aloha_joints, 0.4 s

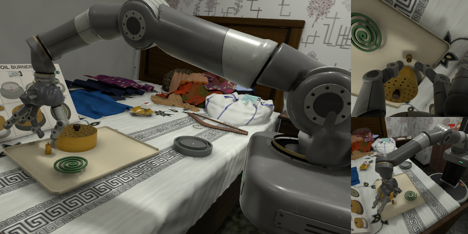R joints 2 69 -15 42 -10 83 -44, 809 -98 82, 0 0 -100, 99 14 0, 27, tips 0 -27 175, 30 125 157, 0 23 178, -30 124 157. Torso joints 503. Base. Camera 181 500 413, 28 -92 -28, -94 -32 12
[0.037, 1.203, -0.257, 0.737, -0.167, 1.453, -0.773, 0.18, 0.000, -0.027, 0.175, 0.030, 0.125, 0.157, 0.000, 0.023, 0.178, -0.030, 0.124, 0.157, 0.503, 0.000, 0.000, 0.000]

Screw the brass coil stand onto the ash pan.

[0.036, 1.206, -0.254, 0.751, -0.158, 1.429, -0.764, 0.19, 0.000, -0.027, 0.176, 0.030, 0.125, 0.157, 0.000, 0.025, 0.178, -0.030, 0.125, 0.157, 0.503, 0.000, 0.000, 0.000]
